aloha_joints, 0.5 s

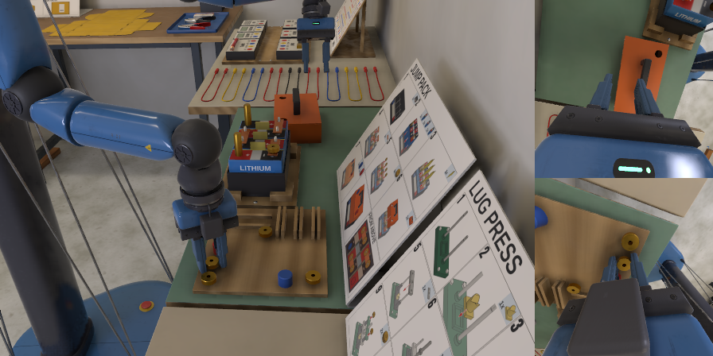R joints 26 0 89 0 -89 43, 401 -371 22, 0 -1 -100, -93 -36 0, 25. L joints 9 37 57 24 -98 81, 636 218 161, -2 -41 -91, -100 4 0, 40. Torso joints 843. Base. Camera 513 -1028 570, -1 86 -51, 100 -1 -4
[0.165, 0.645, 0.993, 0.415, -1.716, 1.414, 0.43, 0.447, 0.004, 1.559, -0.005, -1.560, 0.754, 0.26, 0.843, 0.000, 0.000, 0.000]

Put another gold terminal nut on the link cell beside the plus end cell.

[0.166, 0.646, 0.992, 0.415, -1.716, 1.413, 0.43, 0.376, -0.007, 1.732, -0.004, -1.719, 0.521, 0.13, 0.843, 0.000, 0.000, 0.000]
